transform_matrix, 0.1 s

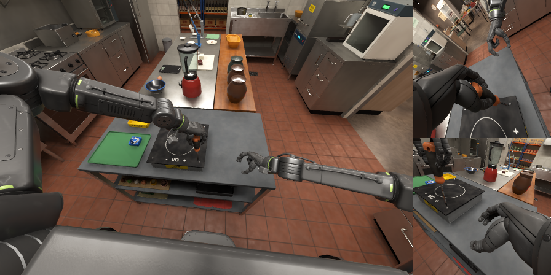R 418 -117 173, -13 51 -85, 97 25 1, 44, tips 12 11 104, 20 67 105, 5 68 105, -8 34 55, -18 33 50. L 460 80 260, -1 2 -100, -41 91 2, 24, tips 13 -19 104, 20 -54 105, 5 -58 105, -9 -36 47, -18 -35 43. Base. Head 6 51. Camera 129 6 721, 62 6 -78, 10 -99 0
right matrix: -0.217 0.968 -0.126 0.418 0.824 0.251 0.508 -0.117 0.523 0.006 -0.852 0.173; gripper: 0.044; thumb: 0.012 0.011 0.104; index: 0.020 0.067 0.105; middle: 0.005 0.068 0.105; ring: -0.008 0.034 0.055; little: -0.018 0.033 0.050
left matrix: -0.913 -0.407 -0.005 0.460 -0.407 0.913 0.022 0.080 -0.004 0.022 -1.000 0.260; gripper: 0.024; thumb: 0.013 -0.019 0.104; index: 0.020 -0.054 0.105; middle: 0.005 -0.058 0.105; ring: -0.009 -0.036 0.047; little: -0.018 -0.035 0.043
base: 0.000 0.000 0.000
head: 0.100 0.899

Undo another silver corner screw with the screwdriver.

right matrix: -0.217 0.968 -0.127 0.418 0.825 0.251 0.507 -0.117 0.523 0.005 -0.853 0.173; index: 0.020 0.068 0.105; middle: 0.005 0.067 0.105
left matrix: -1.000 0.017 0.001 0.462 0.017 1.000 0.006 0.081 -0.001 0.006 -1.000 0.262; gripper: 0.009; thumb: 0.014 -0.039 0.099; index: 0.019 -0.047 0.103; middle: 0.005 -0.046 0.100; ring: -0.009 -0.035 0.047
